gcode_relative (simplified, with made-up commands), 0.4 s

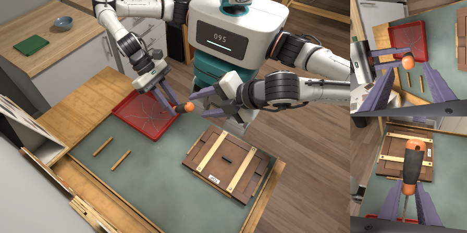R 419 -2 180, 0 66 -75, 100 0 0, 26. L 421 94 273, 0 -71 -71, 0 71 -71, 58. Base. Camera 800 295 798, -46 -37 -81, -59 80 -2

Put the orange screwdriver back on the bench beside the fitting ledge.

T1 G91 G1 X0.0 Y0.5 Z-0.1 A0.0 B0.0 C0.0 S0.0
T2 G91 G1 X-0.4 Y1.4 Z0.3
M100 (base) 0.0 -0.1 5.6
